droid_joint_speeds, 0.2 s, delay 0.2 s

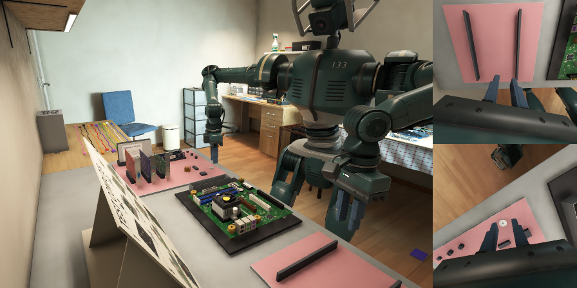R joints 47 91 -80 134 -112 67 -97, 258 -345 54, -1 1 -100, 57 82 1, 30. L joints 106 43 -123 98 -80 68 18, 476 228 131, -1 0 -100, -52 -85 0, 24. Torso joints 419. Base. Camera 1000 319 443, -71 -63 -31, -66 75 1

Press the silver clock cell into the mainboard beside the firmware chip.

[0.00, 0.00, 0.00, -0.01, 0.00, -0.01, -0.01, 0.73, 0.00, 0.00, 0.00, 0.00, 0.00, 0.00, 0.00, 0.78, 0.000, 0.000, 0.000, 0.00]
